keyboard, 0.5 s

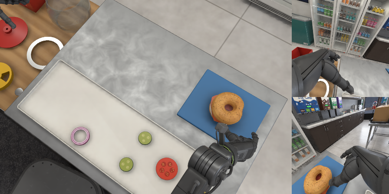R 247 758 181, 13 69 71, 96 9 -26, 47, tips 12 -2 105, 13 80 106, 5 37 62, -8 34 55, -18 33 50. L -366 647 500, 75 63 -21, -19 -10 -98, 81, tips 13 10 103, 18 -89 104, 3 -89 105, -11 -90 102, -24 -88 86. Base. Camera 1765, -1 94 35, 100 1 0

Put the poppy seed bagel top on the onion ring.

R> a5 r5 s18 x1
